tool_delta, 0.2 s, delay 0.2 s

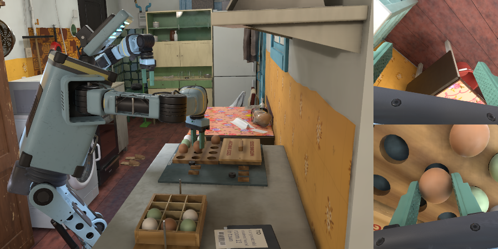R 33 477 1471, 0 100 -1, -60 1 80, 42. L -209 245 1829, 0 100 0, -42 0 91, 110. Base. Camera 540, -1 25 97, 100 3 0

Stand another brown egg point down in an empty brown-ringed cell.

R511489458500500500496 L500500500
